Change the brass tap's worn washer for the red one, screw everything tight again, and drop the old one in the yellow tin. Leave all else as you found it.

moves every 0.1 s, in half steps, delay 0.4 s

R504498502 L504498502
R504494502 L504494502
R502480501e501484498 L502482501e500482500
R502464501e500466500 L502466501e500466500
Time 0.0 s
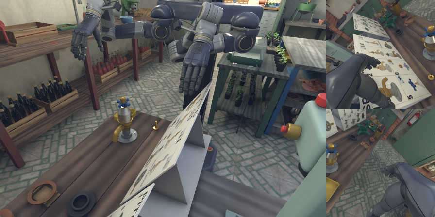C534 R428559441500600500460500409096t515488623i521606624m504606625r487607622l472604602e423555525 L524570399500600500540500592096t515512623i521394624m504394625r487393622l472396602e521566479

R504452502e499456497 L504454502e499456497
R504452502e500458496 L504454502e500458496
R504452500e500458496 L504454502e499458497
R504460500e501460498 L504458500e501462498
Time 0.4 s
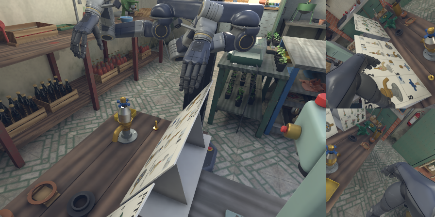C534 R427555441500600500460500409096t515488623i521606624m504606625r487607622l472604602e423551525 L524566399500600500540500592096t515512623i521394624m504394625r487393622l472396602e521562479

R504460502e500462500 L502460501e500460500
R504460502e500462500 L502462501e500462500
R504462502e500464500 L504464502e500466500
R502472501e501472503 L504472502e502472501
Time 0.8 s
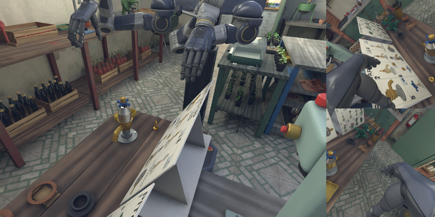C534 R428546441500600500460500409096t515488623i521606624m504606625r487607622l472604602e423544524 L524557399500600500540500591096t515512623i521394624m504394625r487393622l472396602e520554479

Re501486503 Le503484504
hold
hold
R504498502
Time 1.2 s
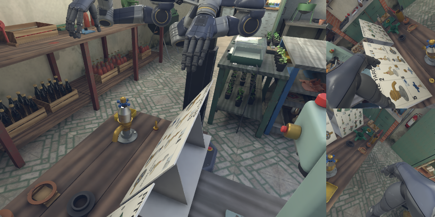C534 R428537441500600500460500409096t515488623i521606624m504606625r487607622l472604602e423534525 L524548399500600500540500591096t515512623i521394624m504394625r487393622l472396602e521545479

hold
B501500500
B509501500
B521503500
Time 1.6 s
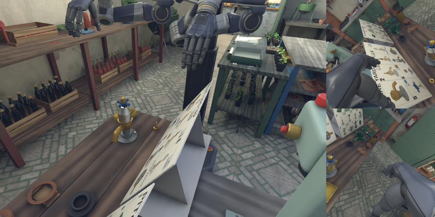C534 R428538441500600500460500409096t515488623i521606624m504606625r487607622l472604602e423533525 L524548399501600500540500592096t515512623i521394624m504394625r487393622l472396602e521544479

B529505500
B527505500
B516503500
hold
hold
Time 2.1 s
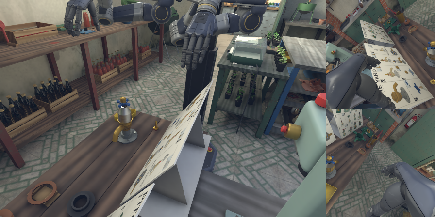C534 R426537437500600500460500409096t515488623i521606624m504606625r487607622l472604602e421533517 L522548395500600500540500591096t515512623i521394624m504394625r487393622l472396602e519544472

hold
hold
hold
hold
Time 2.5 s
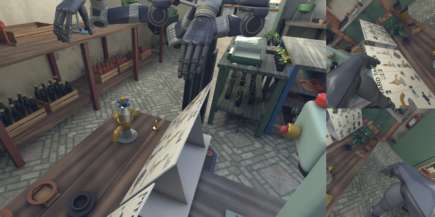C534 R424538427500600501460501408096t515488623i521606624m504606625r487607622l472604602e420533513 L520549385501600501540499592096t515512623i521394624m504394625r487393622l472396602e518544468

hold
hold
hold
hold
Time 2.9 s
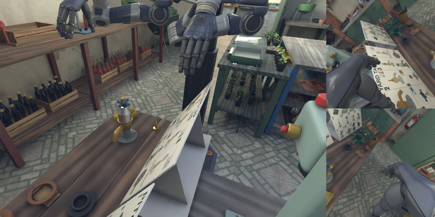C534 R425538429500600500460500409096t515488623i521606624m504606625r487607622l472604602e420533513 L521548388501600500540499592096t515512623i521394624m504394625r487393622l472396602e518544468

hold
Ri501500500r500489501l500498501
Ri502500500m501500500r500458494l502476507
R504498502m502500500r502436467l506446496
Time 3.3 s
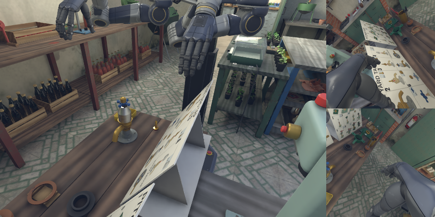C534 R425537430500600500460500409096t515488623i521606624m504606625r487607622l472604602e420533514 L521548388500600500540500591096t515512623i521394624m504394625r487393622l472396602e518544468

Ri502500500m502500500r503448447l507438468
Rr502475456l504462454
Rr501496479l502488463
Rl500501483
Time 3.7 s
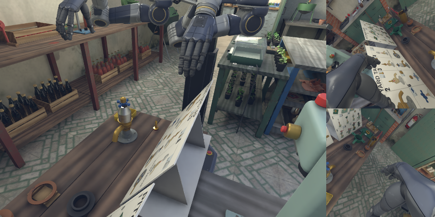C534 R425538429500600500460500409096t515488623i522605624m504606625r487578620l473590608e420533514 L521548388501600500540499592096t515512623i521394624m504394625r487393622l472396602e518544468

Rt500501500i500499500m500499500r500501495l501500494
R508502497500516500500t500509501i500488501m500491500 L509498500
R515508492500540500500t500511501i500485501m500488500 L516498499
R529516483500554500500t500515501i500487500m500488500e498470472 L530496498
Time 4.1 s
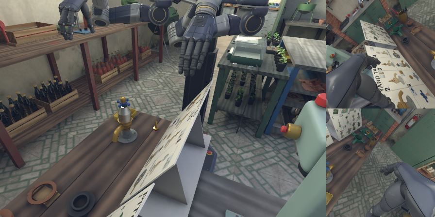C534 R425537429500600500460500409096t515488623i524605624m506606625r490539571l478539565e420533514 L521548388500600500540500591096t515512623i521394624m504394625r487393622l472396602e518544468

R538524474500560500500t500513500i500489500m500488500e500440469 L547494497
R549534465500560500500t500513500i500488500m500488500e505418455 L564490494e495474479
R559544458502560501500t500514500i500487500m500488500e514430424 L576488492e494456477
R566550453500560500500t500513500i500488500m500488500e522454395 L587488492e492436476
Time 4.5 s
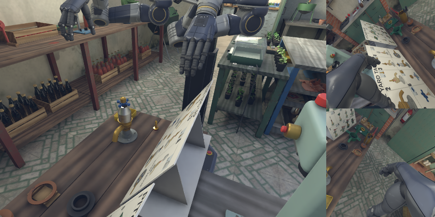C534 R426539428500600500447500415086t515495624i524595626m506599625r490540567l479539560e420532512 L522548388501600500540500591096t515512623i521394624m504394625r487393622l472396602e518544467

R568554449500560500500t500510500i500495500m500488500e536458386 L594488492e499434466
R567554451500560500500t500502500i500496500m500495500e549452386 L597486491e504426457
R566556453500560500500t500502500m500496500e562456388 L597486491e513430448
R566556453499560502500t500502500i500497500e573468391 L594486492e516432443
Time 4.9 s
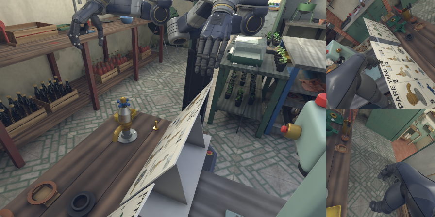C534 R436546421500600501415500447056t515511624i524580625m506584625r490540566l479539559e421517500 L534546386500600500540500592096t515512623i521394624m504394625r487393622l472396602e517538463

R566556455499560502500t501513498i499493499m500493498r500500498l500501498e582480396 L587488492
R558554460500560500500t500504499i500497499m500497499r500500499l500501500e582490409 L575490493e525474432
R547548465500560500500t500499500i500502500m500501500l500500501e579496424 L564492494e526484439
R532542476498560499500m500503501r500500501e568506440 L547492497
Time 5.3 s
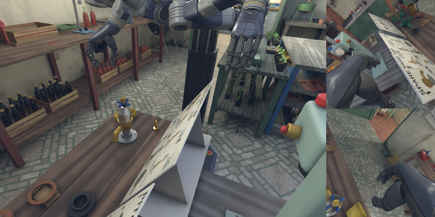C534 R450559410500600501401500490039t515519624i524573625m506574625r490540566l479539559e432508476 L555544384500600500540500591096t515512623i521394624m504394625r487393622l472396602e518522453

R521534486498558499500i500503501e554514456 L530494502
R511520496500542500500e534514472 L516496504
R504506502500518500500
R501500503
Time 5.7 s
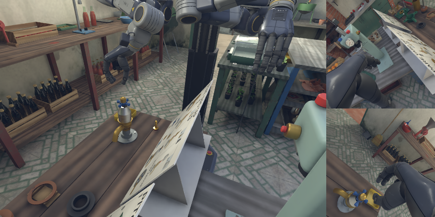C534 R463572399500600501409499541032t515524624i524570625m506571625r490540566l479539559e453505453 L573541382500600500540500591096t515512623i521394624m504394625r487393622l472396602e524513438

hold
hold
hold
L502498501
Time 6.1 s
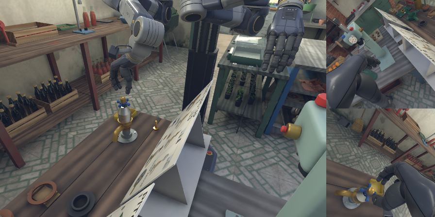C534 R465576398500600501422499562035t515522624i524572626m506572625r490540566l479539560e457507449 L576541382500600500541500591096t515512623i521394624m504394625r487393622l472396602e525512436

hold
L503498504
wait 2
R501500503
R502516501
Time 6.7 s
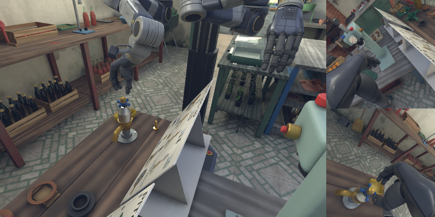C534 R465576398500600500422500562035t515522624i524572626m506572625r490540566l479539560e457507449 L576541382500600500540500591096t515512623i521394624m504394625r487393622l472396602e525512436

R501530498498502499500
R501534498
R500530500
R501524503
R501518503
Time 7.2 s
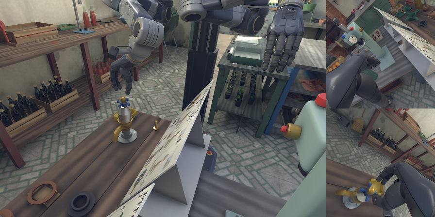C534 R465578398500600501422500562035t515522624i524572626m506572625r490540566l479539560e457508449 L576541382500600500540500591096t515512623i521394624m504394625r487393622l472396602e525512436

hold
hold
R501498503
hold
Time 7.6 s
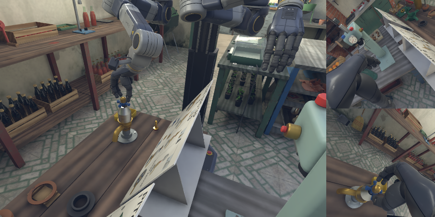C534 R465585397500600500422500563035t515522624i524572626m506572625r490540566l479539560e457512448 L576541382500600500540500591096t515512623i521394624m504394625r487393622l472396602e525512436

Rt500504500i500495500m500496500
Rt500512500i500487500m500488500
Ri500487500
Rt500511500i500493500m500489500
Rt500499500i500497499m500499500
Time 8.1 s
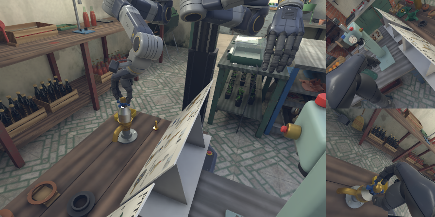C534 R465586397500600500422501563035t515522624i524572626m506572625r490540566l479539560e457513448 L576541382500600500540500591096t515512623i521394624m504394625r487393622l472396602e525512436

Rt501510496i499492497m500496497r500501499l500500499
Rt502521491i498487495m500491494r500500497l500500497
Rt504530487i497483494m499486493l501500497
R502498501499492502500t504528488r500500497
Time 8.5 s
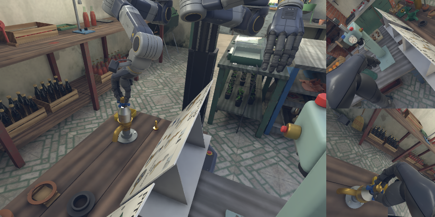C534 R465586398500600500422500563016t515531625i524562626m506562626r490540566l479539560e457513448 L576541382500600500540500591096t515512623i521394624m504394625r487393622l472396602e525512436

R501498503499456502500r500500497l501501497e492476512
R499496502500416500500r500500497
R499496502500398500500i496484494r500500497e464456540
R499496502500396500500r500500497l500500498
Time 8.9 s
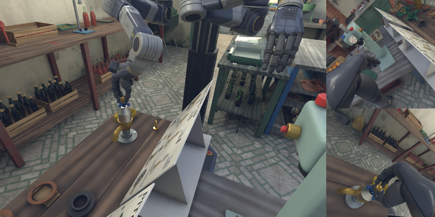C534 R465586397500600500422500562013t515533623i525561625m506561624r490540564l479539557e457513448 L576541382500600500540500591096t515512623i521394624m504394625r487393622l472396602e525512436

R499498502500396500500
R499498502498396499500r500501497l500500498e433494569
R502496501498396499500
R502496501500396500500e427522586
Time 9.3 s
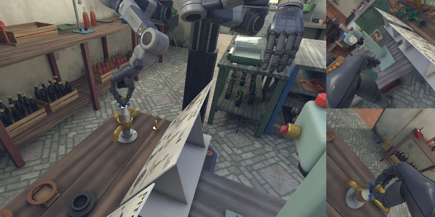C534 R465586398500600500400500504012t516533623i524560626m505560624r490540560l479540555e452506453 L576541382500600500540500591096t515512623i521394624m504394625r487393622l472396602e526512436

R502496501501398498500t501527488m501489495r500501499l500501499e427548591
R503496499499400497500
R503496499498412499500e462534566
R504496500498426499500r499501499l500501499e474540547
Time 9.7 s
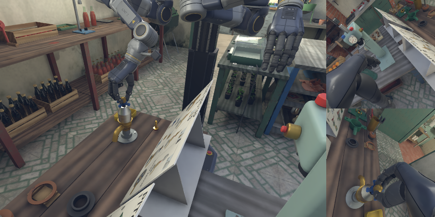C534 R465586398499600500428500431012t517533623i523561626m505560624r490541557l479540552e439502468 L576541382500600500540500591096t515512623i521394624m504394625r487393622l472396602e526512436

R504496500498434499500
R504496500498434499500
R505496498497434501500
R505494498497434501500e494576499
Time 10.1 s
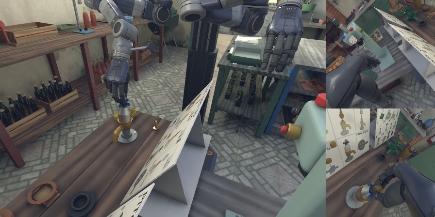C534 R465586398500600501489501401012t516533623i523561626m505560625r490541557l478541552e426511486 L575541382500600500540500591096t515512623i521394624m504394625r487393622l472396602e526512436

R504494500500428500500
R504496500500418500500t500528488r500501500
R504496500500412500500e520546447
R504496500502404501500
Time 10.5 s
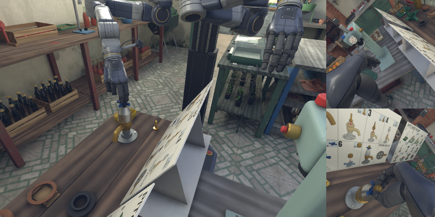C534 R465586398500600500543500410012t516533624i523560626m506560625r490542556l478542551e422525492 L575541382500600500540500591096t515512623i521394624m504394625r487393622l472396602e525511436

R504496500501396503500e543506403
R504496500499392502500
R506494501500402500500e560488405
R506494501502442501500
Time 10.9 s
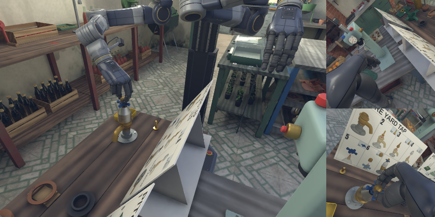C534 R465586398500600500589500455012t516533624i523560626m506560625r490543556l478542551e426536482 L576541382500600500540500591096t515512623i521394624m504394625r487393622l472396602e525511436

hold
R505494503501496503500t499527489i497483493
hold
Rt499520493i498488496m500492497
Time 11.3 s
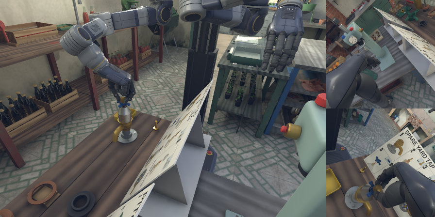C534 R465586397501600499598499518012t516533624i524561626m506560625r490543556l478542551e436535465 L576541382500600500540500591096t515512623i521394624m504394625r487393622l472396602e525512436

R504494502502496501500t500506498i500497499m500498499
Rt500499500i500501500m500501500
R505496503501504503500t500498500i499502500m500502500
R505496503501520503500t500497500i499503500m500503500
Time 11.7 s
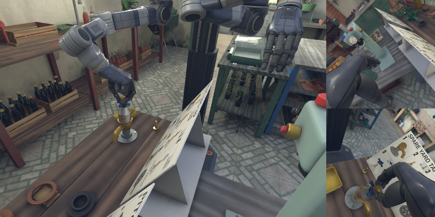C534 R465586398501600499598500519012t516533624i524560626m506560625r490543556l478542551e436535465 L575541382500600500540500591096t515512623i521394624m504394625r487393622l472396602e525512436

R503498504502556501500t500497500i499505500m500505500e467504548
R502500505502588501500t499495500i500506500m500505500r500498503l500499501
R499500506500602500500i500504499m500504500r500498507l501498505e451502587
R500498504500602500500t499498500i501501499r500499505l500498504
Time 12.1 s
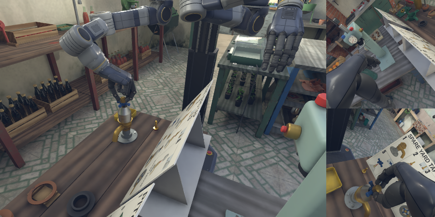C534 R465586397500600499599500514018t516529624i523563626m506562625r490543556l478542551e435535466 L576541382500600500540500591096t515512623i521394624m504394625r487393622l472396602e526512436

R503498504500596500500r500500503l501498506e471470570
R505500503498588499500t500501500r500500502e480444548
R504500502498578499500l501500504
R504500502500568500500r500500502l500500502e501428512
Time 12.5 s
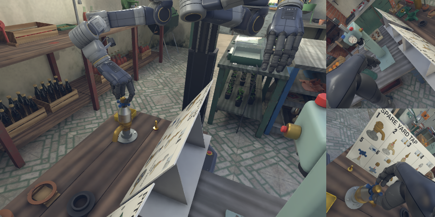C534 R464586398499600500584501446028t515525624i523568625m506567625r490541561l478540555e425535484 L576541382500600500540500591096t515512623i521394624m504394625r487393622l472396602e526512436

R504500502500562500500r500500502
R504500502501562498500r500500502
R504498502501564498500e512472477
R504498502500568500500r500499501
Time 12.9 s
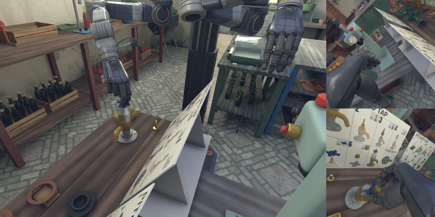C534 R465586398500600500544500410027t515526624i524568625m506567625r490541563l479539559e423525491 L576541382500600500540500591096t515512623i521394624m504394625r487393622l472396602e525512436

R502500501500572500500
R500500500500582500500
R500498500500592500500
R502498501502598501500e543502414
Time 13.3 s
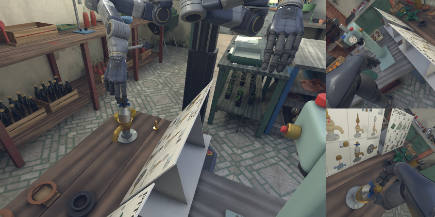C534 R465586398500600500498500400027t515526624i524568625m506567625r490541565l478539559e425513489 L576541382500600500540500591096t515512623i521394624m504394625r487393622l472396602e526512436

R502500501502602501500
R504500502501606503500e558516413
R504500502502606501500
R504500502502606501500e560528430
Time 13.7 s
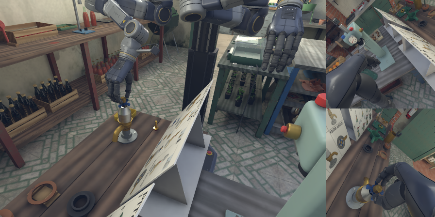C534 R465586398501600500438500421027t515526624i524568625m506567625r490540566l478539559e429513478 L576541382500600500540500591096t515512623i521394624m504394625r487393622l472396602e526512436

R502502505503606499500e566508437
R502502505503604499500e570482446
R503498504502600501500e568480454
R504496502500564500500
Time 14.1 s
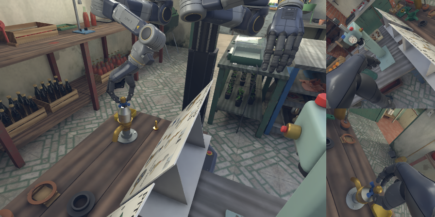C534 R465586397500600499400500499027t515526624i524568625m506567625r490540566l478539559e444517457 L576541382500600500540500591096t515512623i521394624m504394625r487393622l472396602e525512436

R502498501500522500500
hold
hold
hold
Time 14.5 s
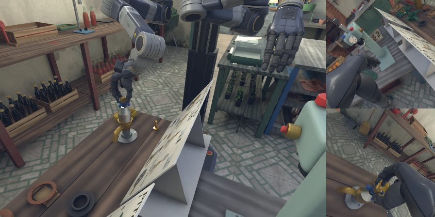C534 R465586398499600500420500559027t515526624i524568625m506567625r490540566l478539559e455514449 L576541382500600500540500591096t515512623i521394624m504394625r487393622l472396602e525512436

hold
Rt500507500i500493500m501496500
Rt500510500i500490500
Rt500506500i500496500m500495500
Rt500498500i499498500m500495500
